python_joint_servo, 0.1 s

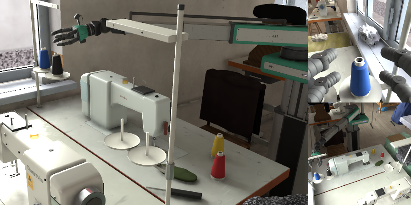R joints 46 221 255 68 -33 19, 953 -741 367, 95 -24 -21, -24 -97 0, 55, tips 18 -36 147, 18 35 147, -18 35 147, -18 -35 147. Torso joints 889. Camera 1787 816 735, -64 -67 -37, -73 68 4
arm.servo_j([0.795, 0.221, 0.255, 1.182, -0.584, 0.331])
arm.gripper.move(0.055)
arm.move_thumb(0.018, -0.036, 0.147)
arm.move_index(0.018, 0.035, 0.147)
arm.move_middle(-0.018, 0.035, 0.147)
arm.move_ring(-0.018, -0.035, 0.147)
torso.move(0.889)

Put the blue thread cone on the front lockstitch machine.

arm.servo_j([0.795, 0.221, 0.255, 1.178, -0.585, 0.334])
arm.move_index(0.018, 0.036, 0.147)
arm.move_middle(-0.018, 0.036, 0.147)
arm.move_ring(-0.018, -0.036, 0.147)
torso.move(0.870)
